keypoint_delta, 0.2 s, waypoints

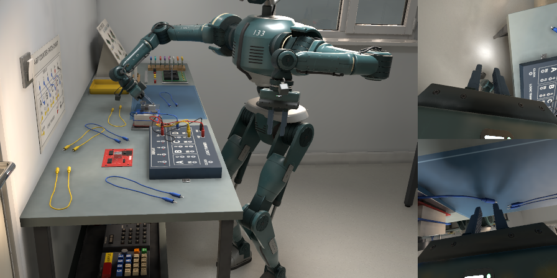R -238 592 1932, 69 71 15, -22 1 97, 26. L 215 443 1227, -4 99 -15, -95 1 30, 26. Base. Camera 628, 1 36 93, 100 -4 0

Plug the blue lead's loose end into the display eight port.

R505502502501500503499500502 L500500500 B500500500
